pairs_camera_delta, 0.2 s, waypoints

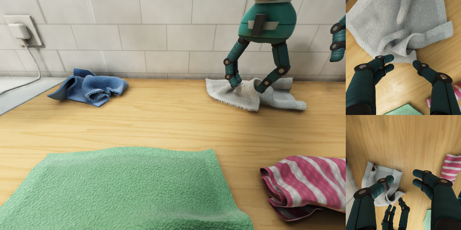R 332 -106 269, 1 84 55, -1 55 -84, 40, tips 0 -29 145, 12 28 146, -12 28 147. L 174 -75 337, 5 79 61, 72 39 -56, 40, tips 0 29 146, 12 -28 146, -12 -28 147. Base. Head 0 33. Camera 1061, 0 -84 -54

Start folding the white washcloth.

R: position x=+0 y=+0 z=+0 grip=+1 index index_x=+0 index_y=+0 index_z=+0 middle middle_x=+0 middle_y=+1 middle_z=+0 | L: position x=+0 y=+16 z=+9 rotation rx=-0.1 ry=+0.1 rz=+0.0 grip=+1 thumb thumb_x=+0 thumb_y=+0 thumb_z=-1 index index_x=+0 index_y=+0 index_z=+0 middle middle_x=+0 middle_y=+0 middle_z=+0 | base forward=+0 left=+0 turn_left=+0.0
